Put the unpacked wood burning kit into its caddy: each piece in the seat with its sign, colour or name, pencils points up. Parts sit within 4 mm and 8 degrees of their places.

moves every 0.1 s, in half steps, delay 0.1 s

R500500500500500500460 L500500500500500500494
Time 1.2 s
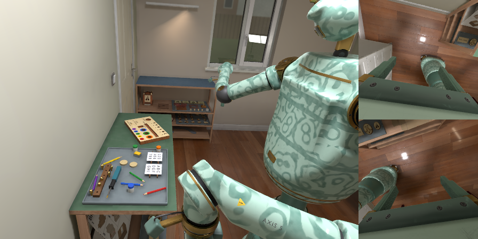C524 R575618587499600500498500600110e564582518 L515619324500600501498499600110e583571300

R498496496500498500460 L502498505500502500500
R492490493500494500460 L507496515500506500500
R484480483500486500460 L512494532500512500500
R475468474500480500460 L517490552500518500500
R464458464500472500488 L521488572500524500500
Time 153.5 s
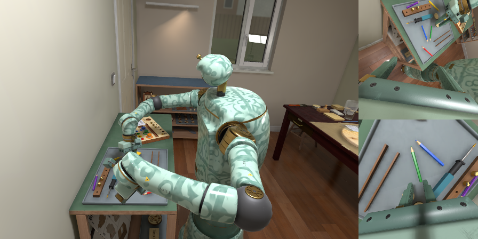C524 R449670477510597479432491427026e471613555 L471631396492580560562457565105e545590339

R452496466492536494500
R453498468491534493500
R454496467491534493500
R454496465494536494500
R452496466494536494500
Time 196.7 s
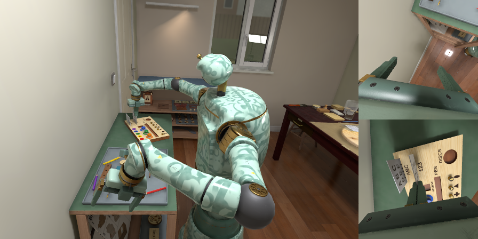C524 R431661611498600503587501549000e503595602 L457632374457590505588540525105e546588339

hold
hold
R500500500
hold
R499500498
R500502500
R500504500
hold
hold
R502500499
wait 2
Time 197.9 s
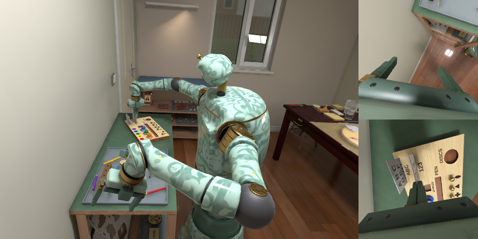C524 R431662611498600503587501549000e503595602 L457632374457590505588540525105e546588339

hold
R502500499
R503500497
R502500499498500501500
R501500502496500499500
R499502503495500498500
R499502503494500496500
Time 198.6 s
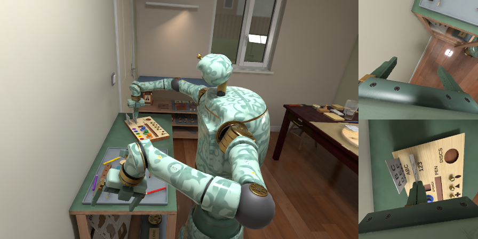C524 R431662611498600501587501549000e503596602 L457632374457590505588540525105e546588339

R499502503
R501504502
hold
hold
hold
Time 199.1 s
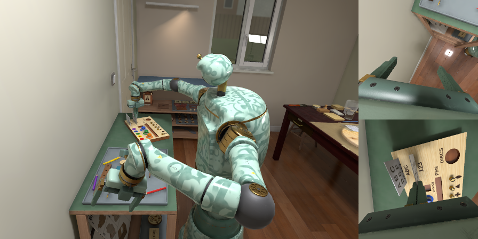C524 R430663611500600499587501549000e501596601 L457632374457590505588540525105e546588339

R500504500
R500508500
R500510500
R502508499500500500513
R502504499
hold
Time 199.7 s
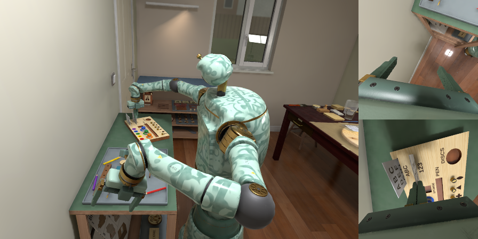C524 R430665611500600499587501549003e501597601 L457632374457590505588540525105e546588339

R500500500
hold
hold
hold
R502488499
